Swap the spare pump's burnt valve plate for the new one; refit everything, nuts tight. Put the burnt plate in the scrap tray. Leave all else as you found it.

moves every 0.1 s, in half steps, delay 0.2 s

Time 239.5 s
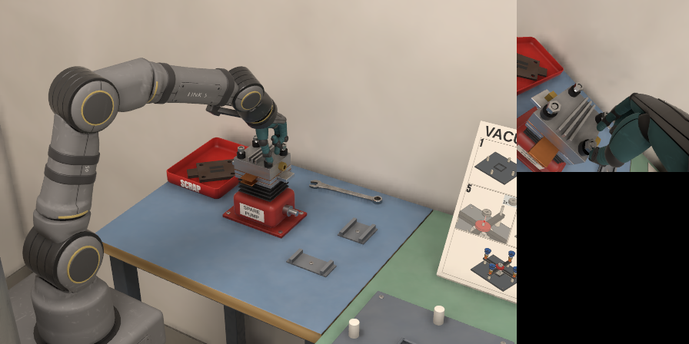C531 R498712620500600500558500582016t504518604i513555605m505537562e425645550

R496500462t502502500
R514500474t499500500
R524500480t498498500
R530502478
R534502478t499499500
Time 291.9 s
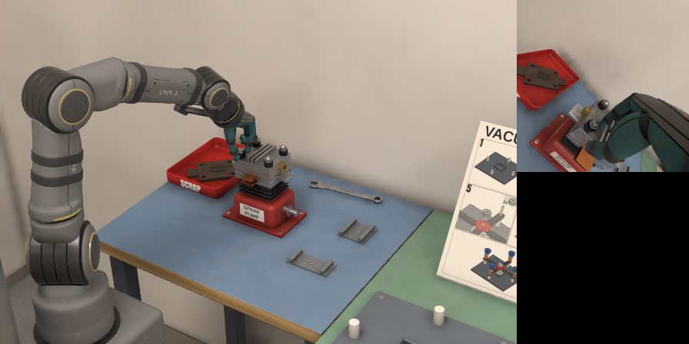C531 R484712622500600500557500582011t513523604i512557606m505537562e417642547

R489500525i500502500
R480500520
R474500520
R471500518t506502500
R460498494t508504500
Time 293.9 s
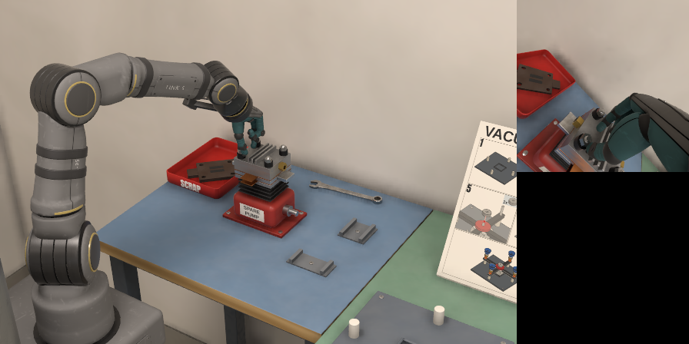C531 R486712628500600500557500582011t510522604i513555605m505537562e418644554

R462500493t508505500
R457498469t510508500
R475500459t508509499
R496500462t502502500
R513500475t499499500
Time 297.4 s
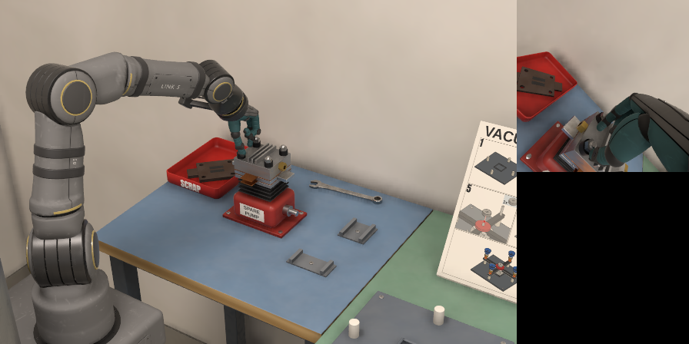C531 R484712629500600500557500582016t504518604i513555605m505537562e416644555

R496500462t503502500
R514502474t500499500
R525500482
R538500487t498499500i500496499
R547500497i500493499e496510546
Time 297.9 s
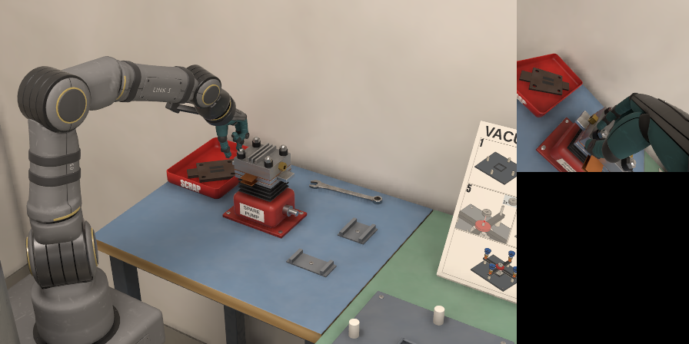C531 R479712625500600500557499582011t515524604i513559606m505537562e416642546

R538500502i500491499
Ri500496499
R511500504i499500500
Ri500502500
hold
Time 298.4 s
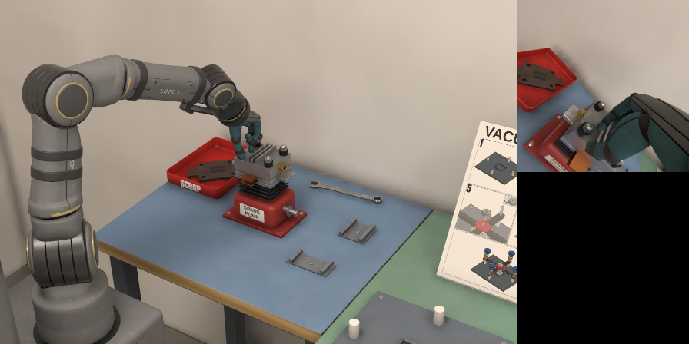C531 R486712624500600500557500582010t513523604i513554605m505537562e416644552

hold
Rt500499501i500502501
Rt500492501i500507501
Rt500482502i500518502
Rt500472499i499524500
Rt500476499i500522499
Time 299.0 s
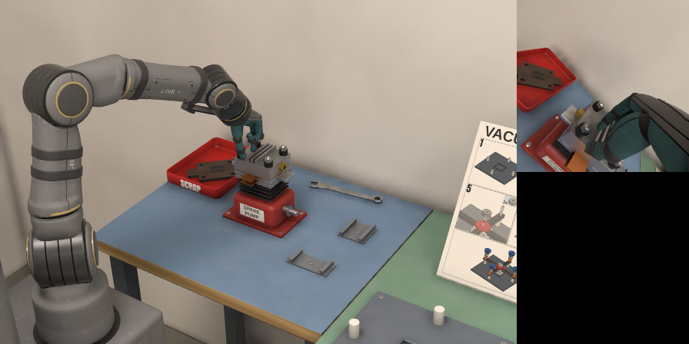C531 R486712624500600500557500582013t513521605i513557606m505537562e416644553

hold
Rt500491498i500511497
Ri500506498
hold
hold
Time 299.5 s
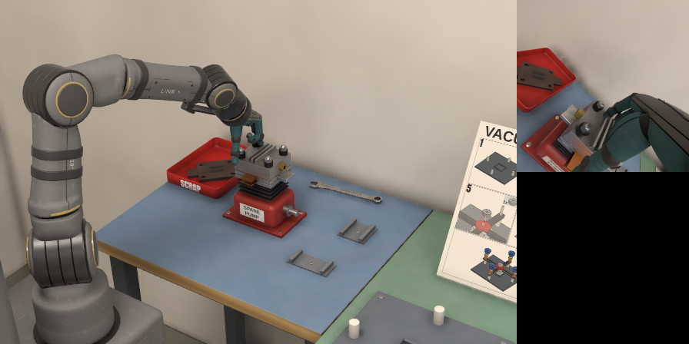C531 R486712624500600500557500582056t513493604i513585605m505537562e416644553

R502482499t500505501i500492500
R500468500500496500500t500509499i500485492
R497466503500474500500t500512494i500484488
R493480508500450500500t500513488i500488488
R490498511500430500500t500511488i501490494
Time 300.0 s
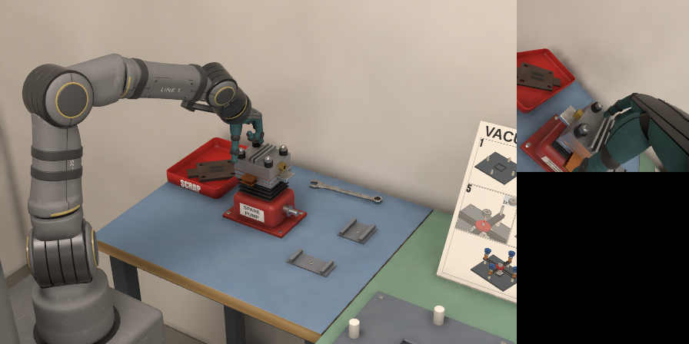C531 R486710624500600500557500582051t513494604i513580604m505537562e416643552

R486512513500422500500t500512492i501490498
R488522512501428502500t501511496i501490499
R492528510503444501500t501510498i501494499
R496534506503464501500t501504499i501496500
R499536503i500498500
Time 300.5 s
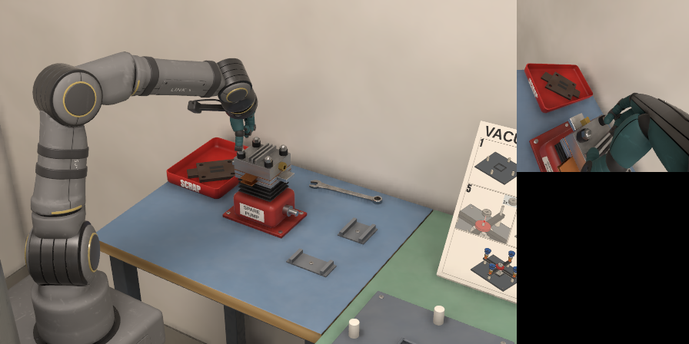C531 R484709625500600499520501598023t513513591i514561592m505537562e419645556

R500526500
Rt500502500
Rt500504500
Rt500501500i500498500
Rt500503499i501496499m500500498
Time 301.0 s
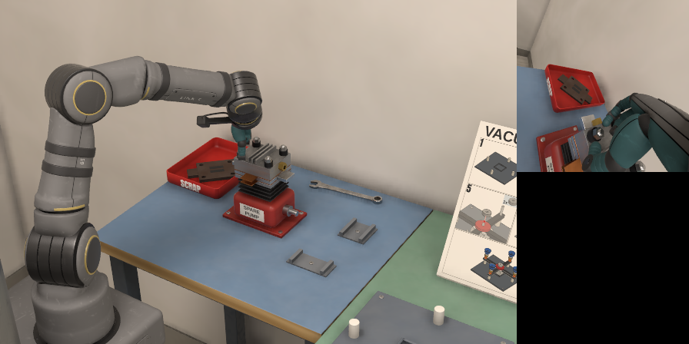C531 R483715626500600500504500600017t514518590i514557591m505537562e422647560

Rt500500499i500499500m499500500
Rt501506498i501495498m500500499
Rt500504501i500496501m500500501
hold
Rt500502501i500496501
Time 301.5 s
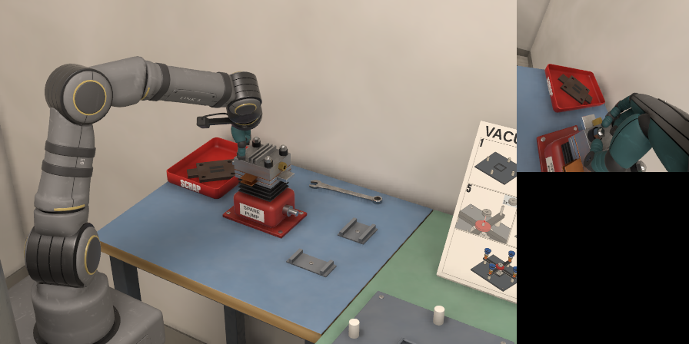C531 R483715626500600500505500600011t514522590i515554591m505536562e422647560

Rt500503500i500495500
Ri501495500
Rt500501500i500500499
Rt501507496i502491494m500500499
Rt502516491i504484488m500500497
Rt503521487i505479484
Rm500500497
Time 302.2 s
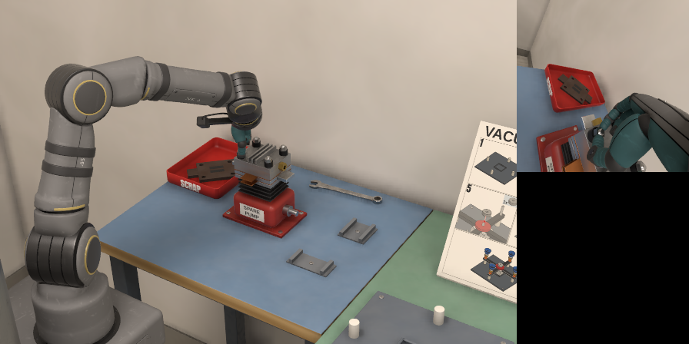C531 R483715626500600500505500600003t514527590i515549592m505536562e422647560

Rt503521487i505478484m500500497
hold
Rm500500497
Rt504521486i505478483
hold
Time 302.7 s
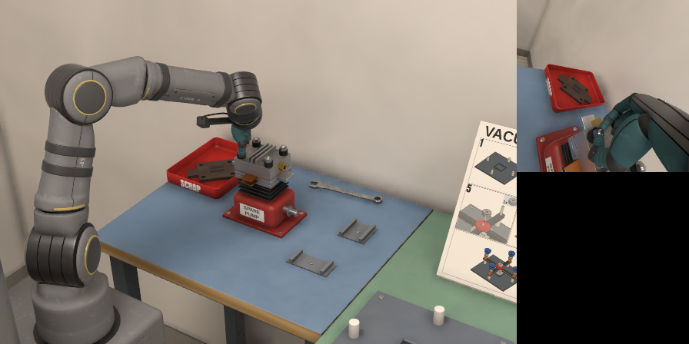C531 R483715626500600501505499600003t514528591i515549592m505537557e422647560

Rm500500498
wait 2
R502502499498506501500m500501499
R501502497498520501500
R501502497498532501500
R501502497500540500500
R501502497500544500500
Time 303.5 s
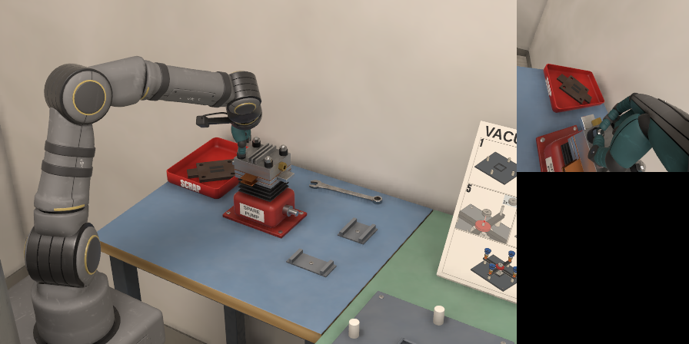C531 R483715626500600500507500600003t514528591i515549593m505537553e421647559

R502502499500546500500
R502502499500546500500
R502502499500546500500
R501502497500546500500e477496493
R499502498500546500500
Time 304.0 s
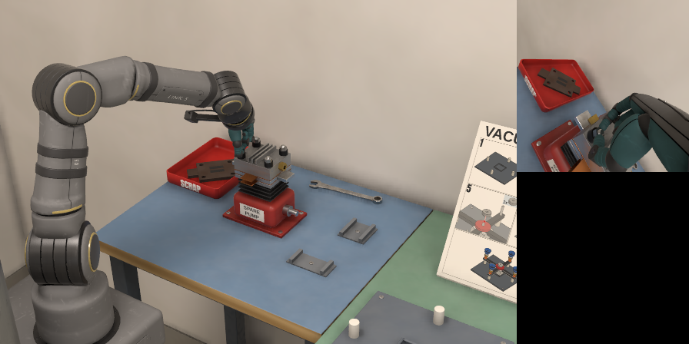C531 R483715626500600500535500594003t514528591i516549592m505538553e418645555

R499502498500546500500
R500502500500546500500
R500502500500546500500
R500502500500546500500
R500502500500546500500
